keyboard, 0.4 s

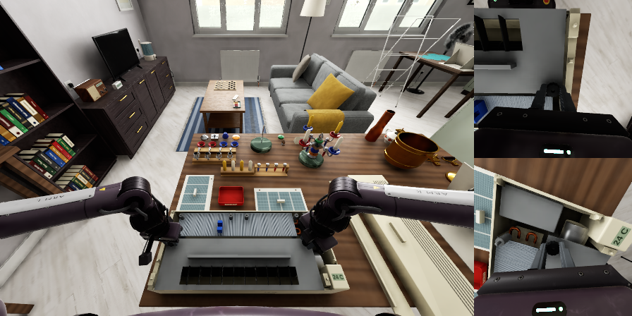R 253 620 191, 0 100 0, 40 0 -91, 25. L -238 620 191, 0 100 0, -100 0 8, 26. Base. Head 0 45. Camera 754, 0 71 70, 100 0 0

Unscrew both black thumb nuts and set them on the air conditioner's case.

R> q7 z16 L> q7 z14
